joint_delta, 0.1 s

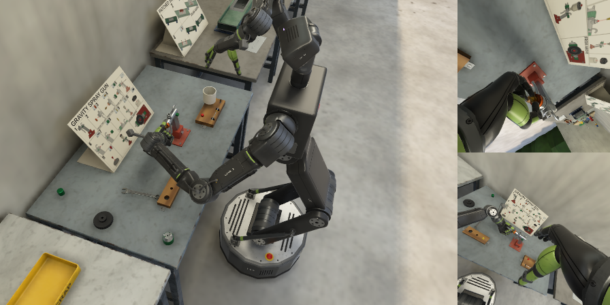R joints 143 13 -80 107 109 -98 97, 294 36 1298, 0 0 -100, 100 0 0, 96, tips 15 -12 123, 21 106 124, 4 106 125, -13 107 122, -28 104 102. L joints 41 30 -39 80 90 -70 111, 538 60 933, 4 -100 -2, -10 -2 99, 6, tips 19 -31 106, 18 -59 108, 7 -44 71, -10 -40 63, -21 -39 57. Torso joints 455. Base. Camera 1 1000 2042, 16 -62 -77, -95 -31 6

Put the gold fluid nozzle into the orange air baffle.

R500501500501500500500500 L422525518587431664349496t499498499i501505498m500500499r500499499l500500500 B500500500
